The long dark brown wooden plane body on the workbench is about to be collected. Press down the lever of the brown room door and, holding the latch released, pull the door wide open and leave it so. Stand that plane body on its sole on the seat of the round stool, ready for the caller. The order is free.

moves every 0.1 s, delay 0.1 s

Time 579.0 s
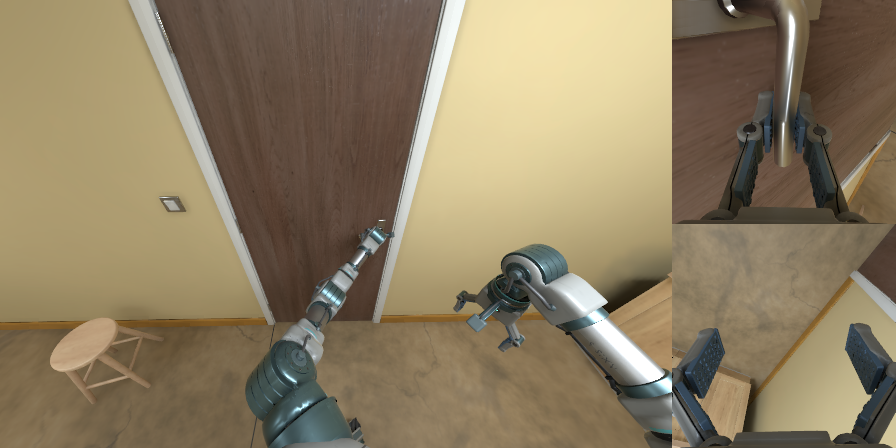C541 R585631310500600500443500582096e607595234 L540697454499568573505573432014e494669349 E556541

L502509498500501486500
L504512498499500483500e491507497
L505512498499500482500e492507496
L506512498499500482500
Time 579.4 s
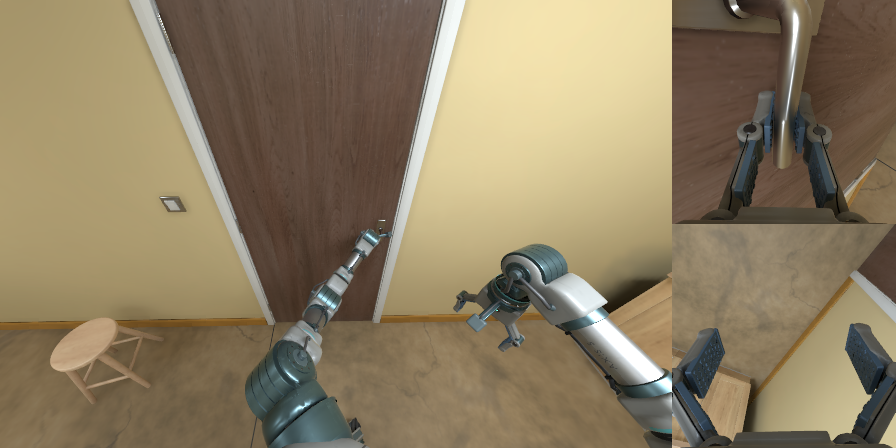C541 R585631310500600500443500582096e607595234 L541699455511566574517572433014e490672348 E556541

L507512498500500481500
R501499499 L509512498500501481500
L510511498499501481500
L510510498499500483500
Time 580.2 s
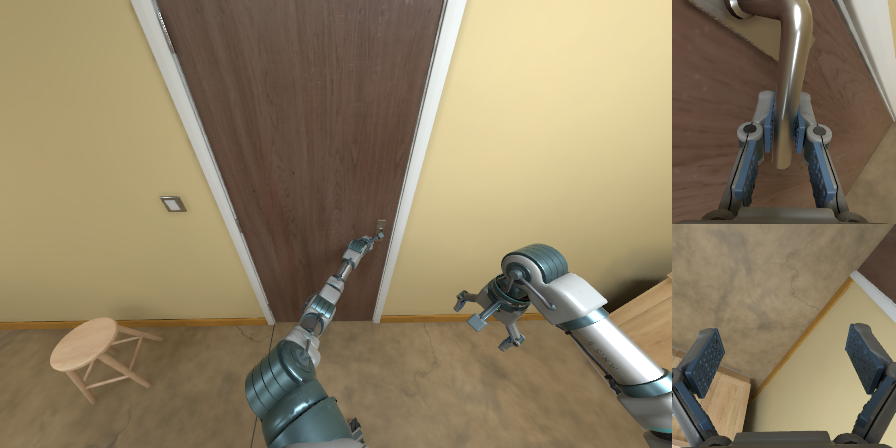C541 R585631310500600500443500582096e607595235 L545707455540553575548558434014e487680342 E556541

hold
hold
L505502490498501498500
L504502482498503498500
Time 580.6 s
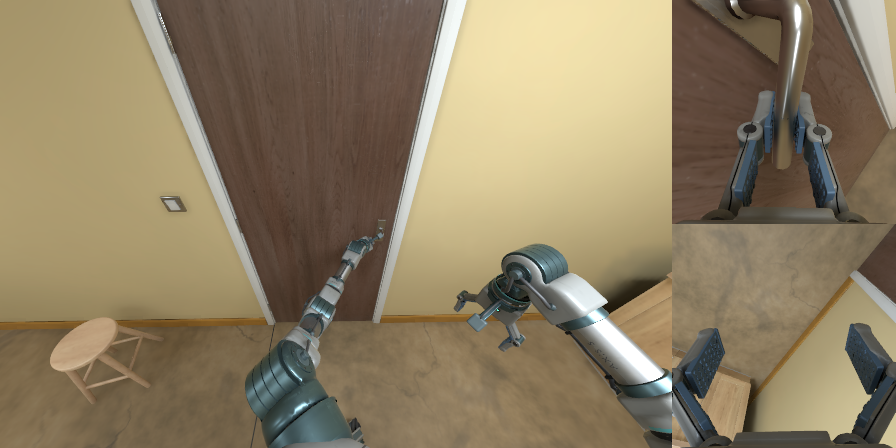C541 R585631310500600500443500582096e608595235 L546707455541552575549557434014e487680342 E556541

L503502473499504498500
L502502467499505499500e481515486
L500502459498506499500e476516483
L498502454498507500500e474516480
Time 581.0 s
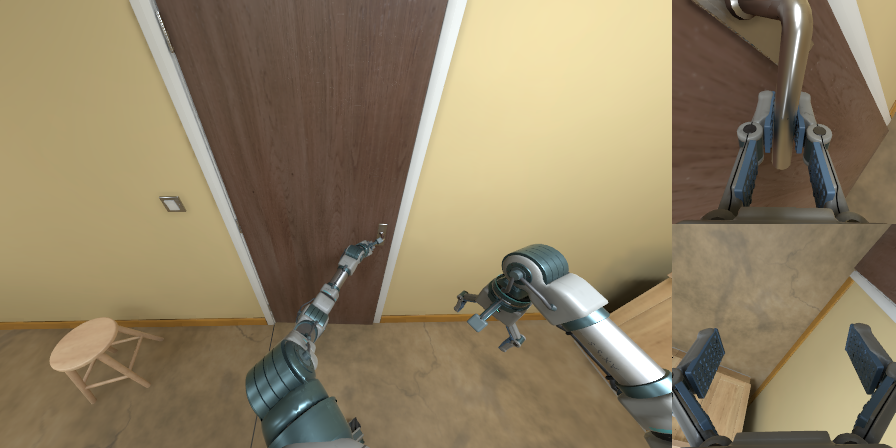C541 R585631309500600500443500582096e608595233 L545706443547552572544557430014e476688333 E556541

L496503451498507501500e473515477
L494503450499507501500e471513477
L492502449499508501500
L491502449498508501500
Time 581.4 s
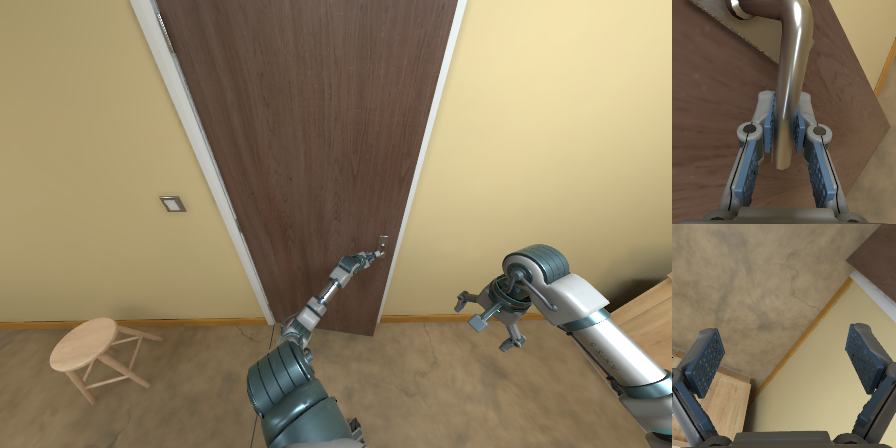C541 R585631309500600500443500582096e608595233 L541706425553553567535558426014e465693326 E556541

L489503450498508501500
L488503450498508500500e467501475
L486503450498508500500e465498475
L484503450498508499500e465496474
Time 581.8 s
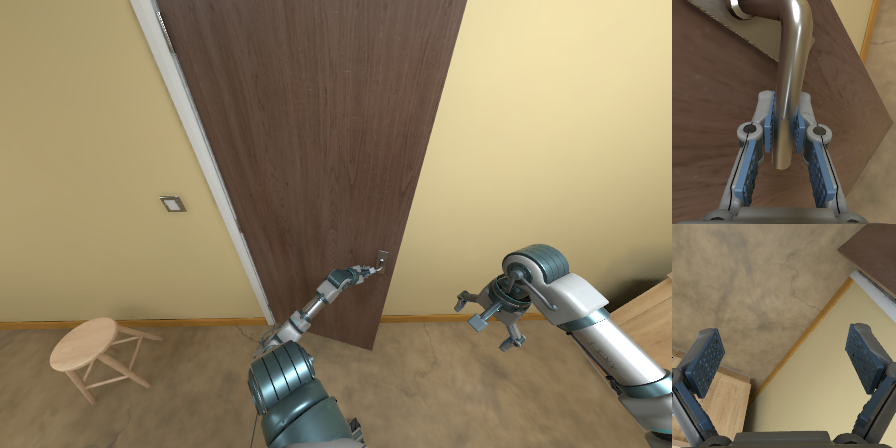C541 R585631310500600500443500582096e608595234 L534706401561554558522559422014e444694311 E556541

L483503451498507499500e465493473
L481503452498507500500e465489473
L480503452497508500500
L479503454497508500500
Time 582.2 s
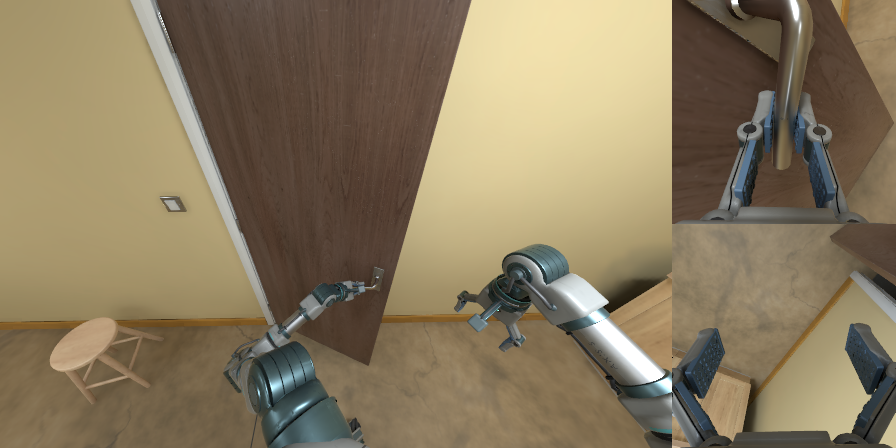C541 R586631310500600500443500582096e608595234 L526706384568553551513559421014e431691302 E556541

L479503457498507499500
L480503461498506499500
L483503467498505500500
L487503474498504501500
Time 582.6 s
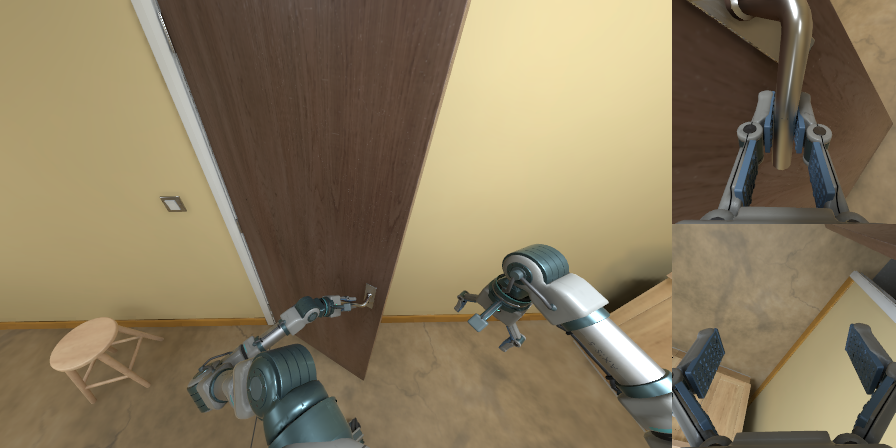C541 R586631310500600500443500582096e608595234 L516706366574553542503559419014e416681291 E556541

L492502480498502501500e486485493
L495502485498501500500e491489496
L499502490e497496498
Le501501500
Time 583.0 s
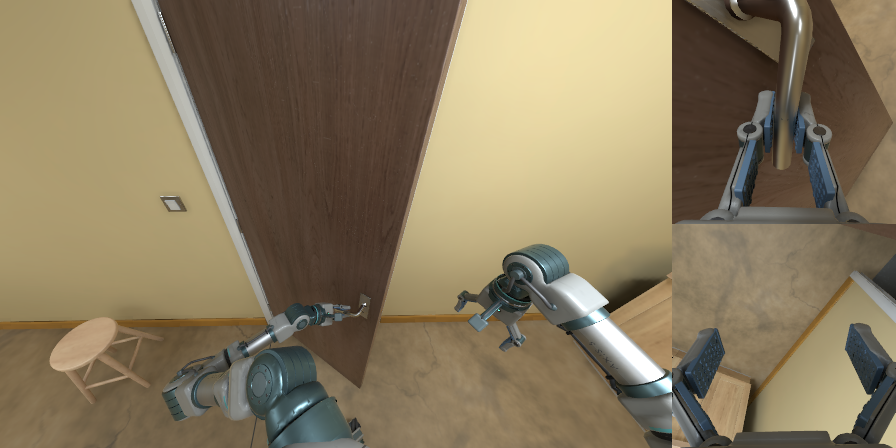C541 R586631310500600500443500582096e608595234 L510706358576553538499559419014e408672286 E556541

hold
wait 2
L504502496498500500500
L505502496 B499500501
L507502497 B497499501
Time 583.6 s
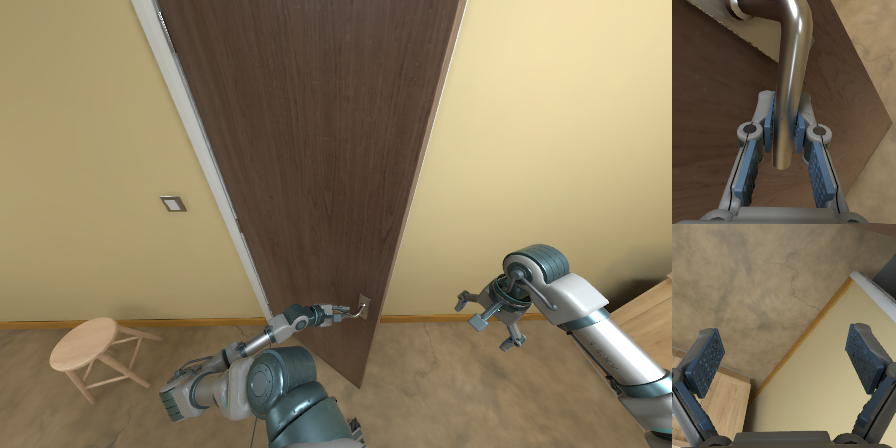C541 R586631310500600500443500582096e608595234 L510706358575554538498559419014e408672286 E556541

L507502497 B496499502
L508502497498500500500 B496500502
L509502497 B496500502
L510502498498500500500 B495499503
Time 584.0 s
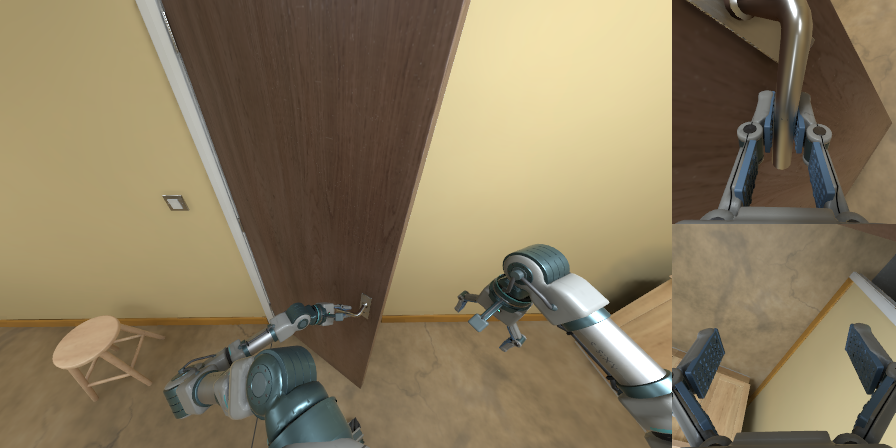C541 R586631310500600500443500582096e608595234 L513706359576554537498559419014e410674288 E556541

L511502499 B494499503
L512502499498501500500 B493500504
L513502499 B492500504
L514502499 B492499504
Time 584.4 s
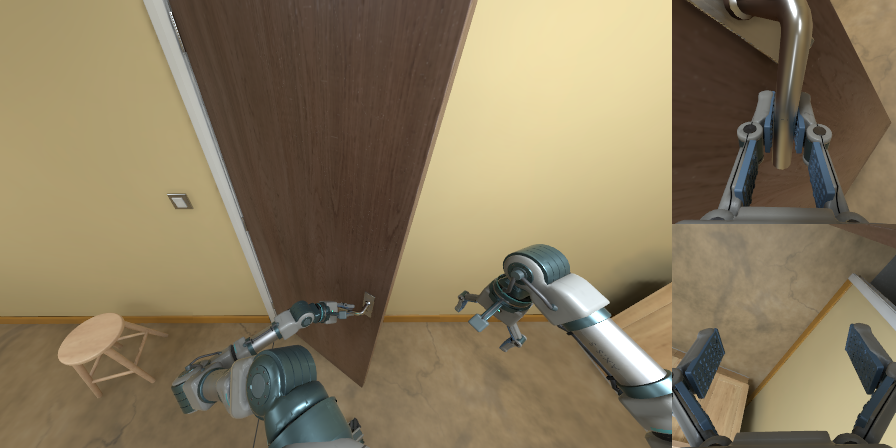C541 R586631310500600500443500582096e608595234 L516706361576554536497558419014e412677291 E556541

L514502500499501500500 B491499505
L516502500 B490499505
L516502500499501500500 B490499505
L517502500 B490499506
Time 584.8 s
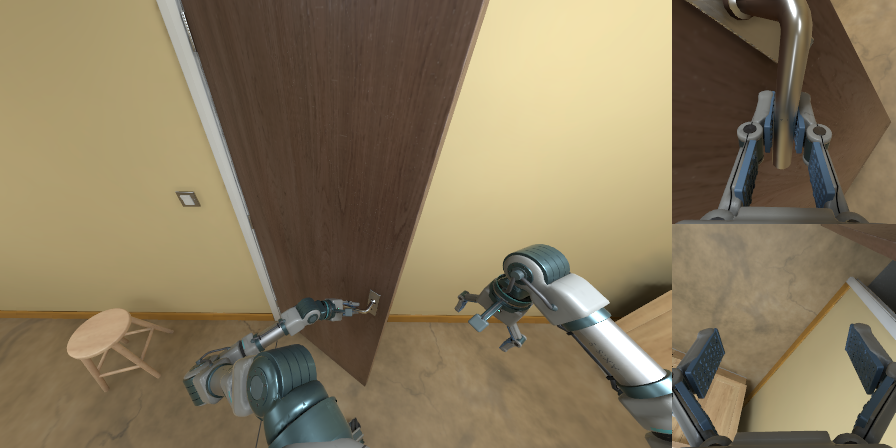C541 R586631310500600500443500582096e608595233 L521706363576554535496559419014e416679294 E556541

L519502501499502499500 B489499506
L519502501 B488499506
L520502501499502500500 B487499507
L520502501499502500500 B487498507
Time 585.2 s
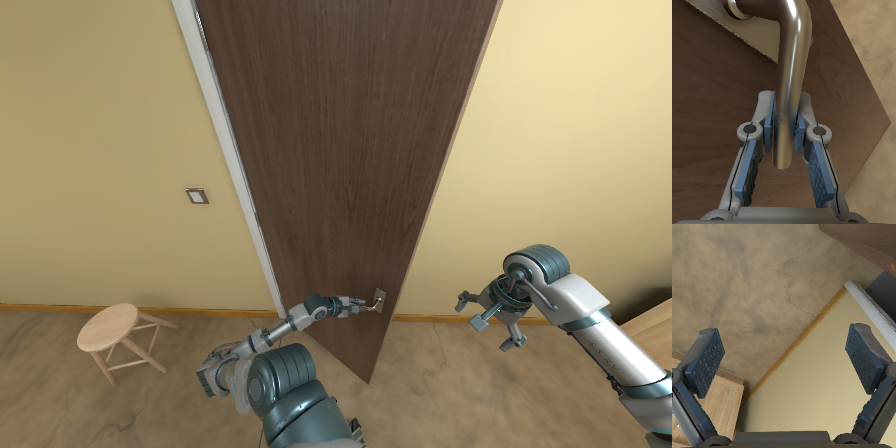C541 R586631310500600500443500582096e609595233 L527706366577554534495558419014e421683300 E556541

L520501501499502500500 B486498507
L522502501499502500500e513504517 B486499508
L523501501499502499500 B486499508
L523501501499502499500 B485498508
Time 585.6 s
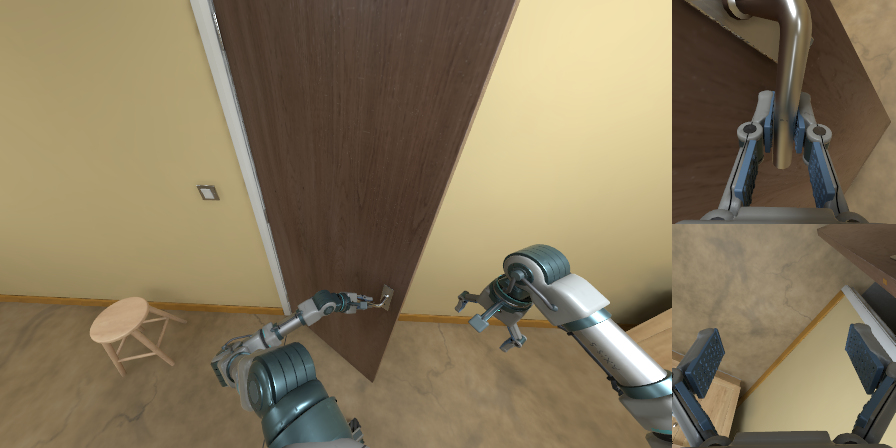C541 R586631310500600500443500582096e608595233 L536706369577554532493558419014e428686308 E556541

L523501501499503500500 B485498508
L524501500 B485499508
L525502500499502499500 B484499508
L526502501499503499500 B483498509
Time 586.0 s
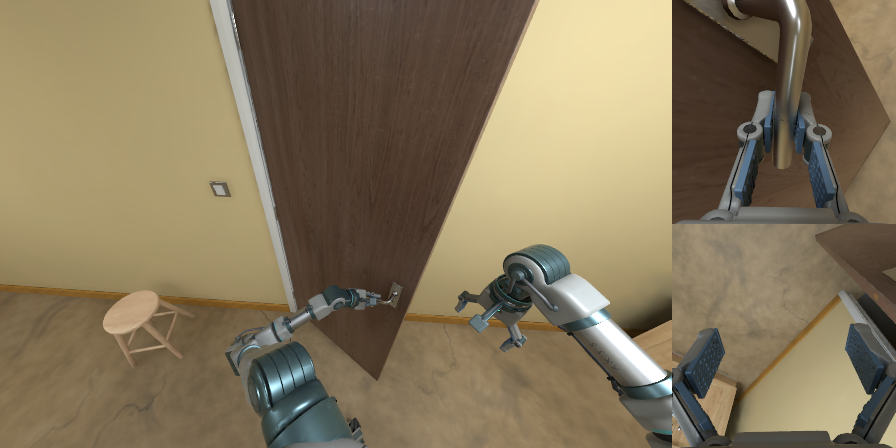C541 R586631309500600500443500582096e608595233 L545706373578555530491558419014e435688313 E556541

L525502500 B483498509
L525501500499503500500e518501515 B484498509
L526501500e519501515 B483499509
L527501500499503500500 B483498509
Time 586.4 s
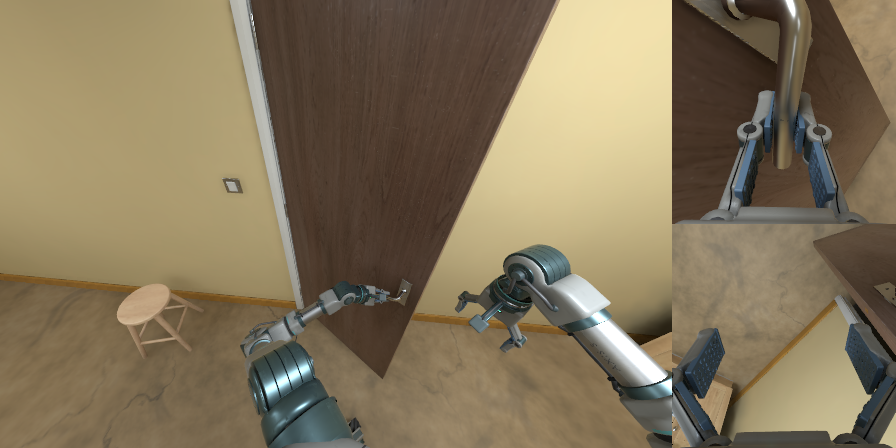C541 R586631309500600500443500582096e609595233 L553706376579554528489558419014e443689319 E556541

L527502499 B483498509
L526502498499503499500 B483498509
L527502498499503499500 B482499509
L527502498 B483498509
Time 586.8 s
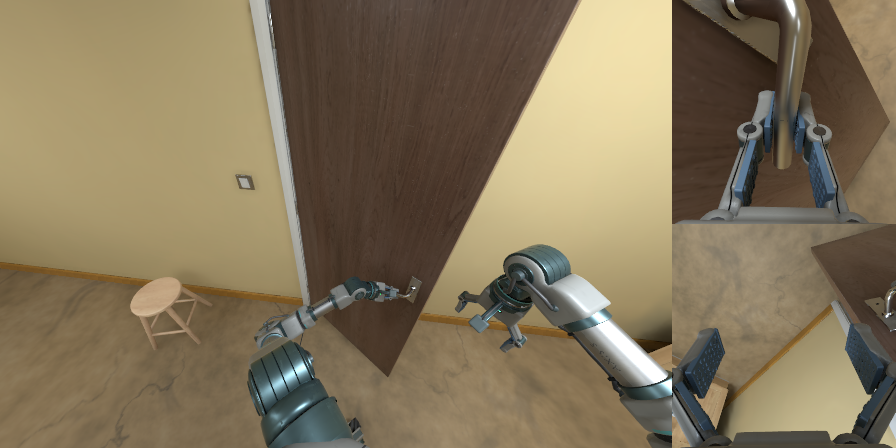C541 R586631309500600500443500582096e608595232 L564706379580554525486558420014e453690325 E556541

L527501498499503500500 B483498510
L528501498499503500500 B483498510
L528501498 B483499509
L527502497499503499500 B483499509
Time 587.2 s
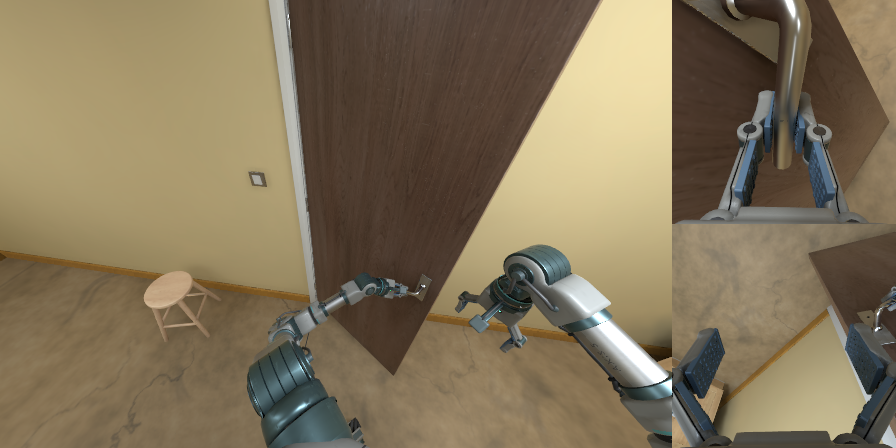C542 R586631309500600500443500582096e609595232 L573706382580555523484558420014e462690328 E556541

L527502497e522497507 B483498509
L526501497500503500500 B483498509
L526502496 B483498509
L526502495499503500500 B484499509
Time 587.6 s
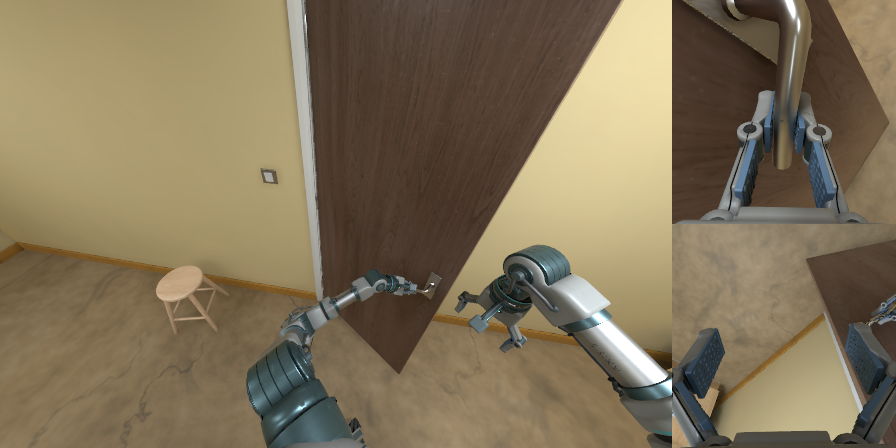C542 R586631309500600500443500582096e609595232 L584706384581555521481558421014e472688332 E556541

L526502495 B484499508
L526502495499502499500 B484498508
L526502495499503499500 B485498508
L525502494 B485498508
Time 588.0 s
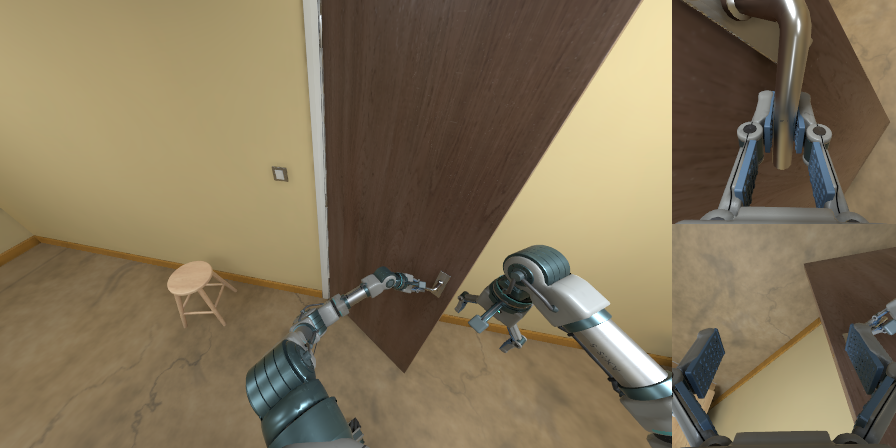C542 R586631309500600500443500582096e609595232 L593706386582554519480558421014e481687333 E556541

L525502494499503500500 B485499508
L524502493 B486499508
L523502493500502500500 B487499507
L522502493499502500500 B487498507
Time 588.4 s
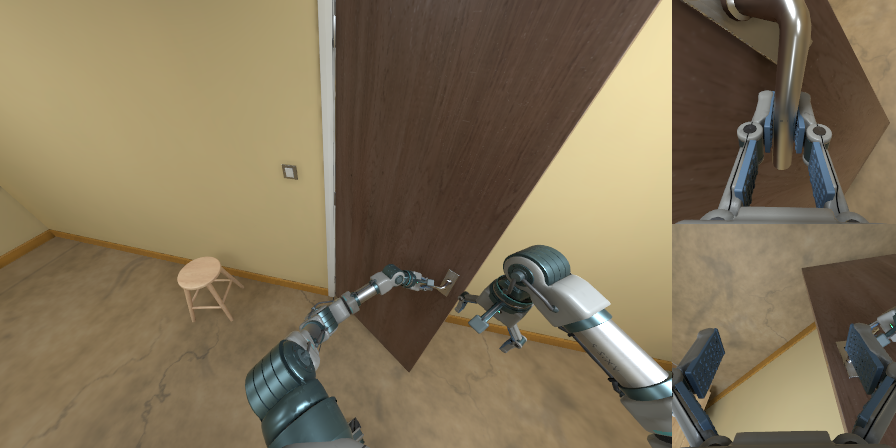C541 R586631309500600500443500582096e609595232 L602706389582554516478558422014e491685335 E556541

L522502493499502500500 B487499507
L521502492499502500500 B488499506
L520502492500502500500 B489499506
L520502492500502500500 B489499506
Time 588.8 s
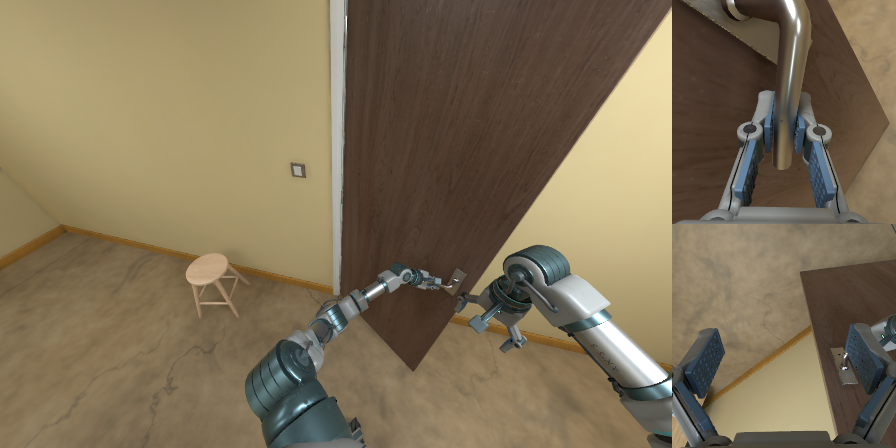C541 R586631309500600500443500582096e608595232 L609706390583554515476558422014e499682336 E556541

L519502491 B490499505
L517502491500502500500 B491499505
L517502491 B491499505
L517502491499502501500 B491499504
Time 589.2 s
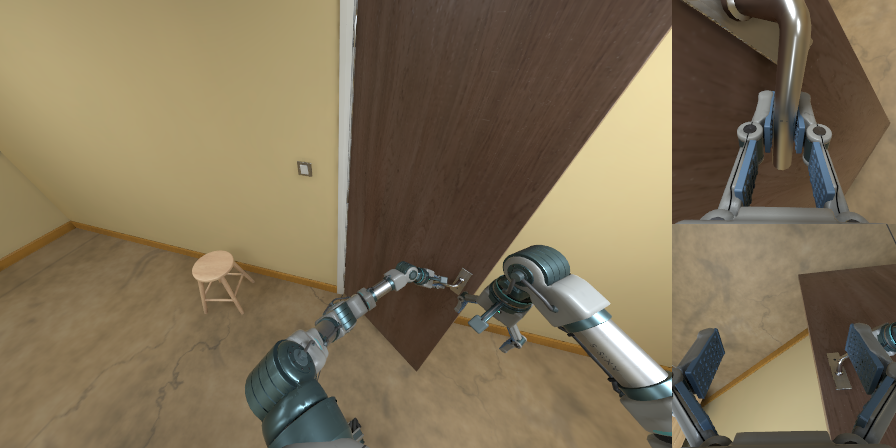C542 R586631309500600500443500582096e609595232 L615706391583554513475558423014e506679336 E556541

L515502490 B492499504
L514502489499502500500 B494499504
L513502490 B494500503
L513501490 B495500503
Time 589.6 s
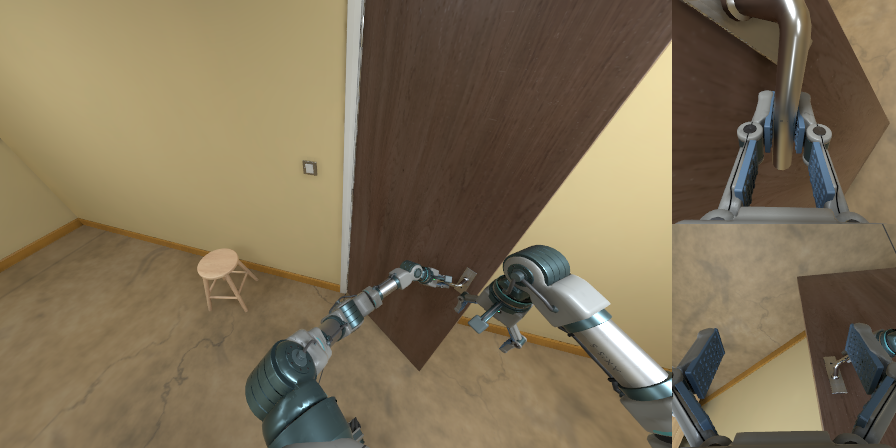C542 R586631309500600500443500582096e609595232 L620706391583554512474558423014e511676336 E556541

L512501490 B495499502
L510501490500501500500 B496499502
L509501489
L508501488 B498500501
